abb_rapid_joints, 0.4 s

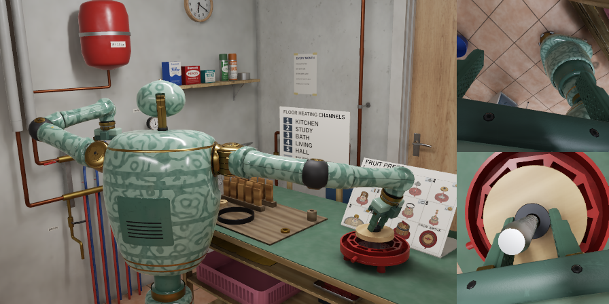R joints 96 119 -101 61 -95 105 -138, 111 -728 122, 30 28 -91, 69 -72 1, 38. L joints 156 73 -132 117 153 -122 81, 361 376 295, 0 0 -100, 0 -100 0, 110. Torso joints 383. Base. Camera -1390 -565 714, 95 22 -21, 22 -98 -3
T_ROB_R: MoveAbsJ [96.4,119.2,-101.1,60.6,-94.7,104.9,-138.2], vmax, fine, tool0;
T_ROB_R: g_MoveTo 38.4;
T_ROB_L: MoveAbsJ [155.8,72.8,-132.2,116.6,153.3,-121.8,81.0], vmax, fine, tool0;
T_ROB_L: g_MoveTo 110.0;
Set_torso [382.7];
Set_base [0.0,0.0,0.0];

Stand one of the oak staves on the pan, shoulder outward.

T_ROB_R: MoveAbsJ [96.1,119.8,-100.3,61.8,-94.9,104.6,-137.6], vmax, fine, tool0;
T_ROB_R: g_MoveTo 56.4;
T_ROB_L: MoveAbsJ [155.8,72.9,-132.2,116.6,153.3,-121.8,81.0], vmax, fine, tool0;
Set_base [0.1,0.1,0.0];
